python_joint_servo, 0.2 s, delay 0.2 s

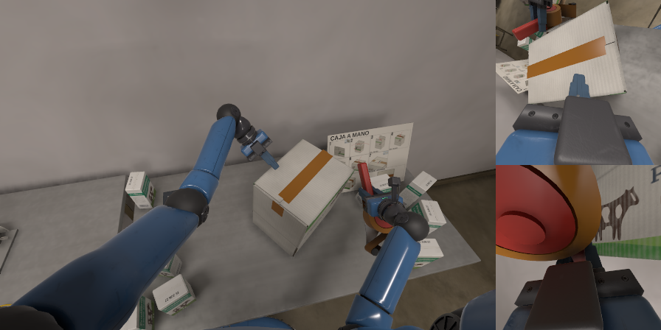R joints 37 -2 109 34 -63 128, 535 -415 286, 82 1 -57, -12 98 -16, 26. L joints -15 46 54 49 -104 -135, 594 -90 361, -32 -67 -67, -43 74 -52, 0. Torso joints 836. Base. Head 0 52. Camera 107 -1 975, 62 0 -78, 0 -100 0
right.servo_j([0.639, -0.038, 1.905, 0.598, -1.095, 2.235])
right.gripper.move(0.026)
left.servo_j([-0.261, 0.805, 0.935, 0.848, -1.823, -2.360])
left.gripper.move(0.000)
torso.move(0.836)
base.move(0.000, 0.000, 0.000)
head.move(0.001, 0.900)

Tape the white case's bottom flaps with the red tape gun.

right.servo_j([0.620, 0.015, 1.670, 0.382, -1.126, 2.436])
right.gripper.move(0.000)
left.servo_j([-0.261, 0.804, 0.936, 0.849, -1.824, -2.360])
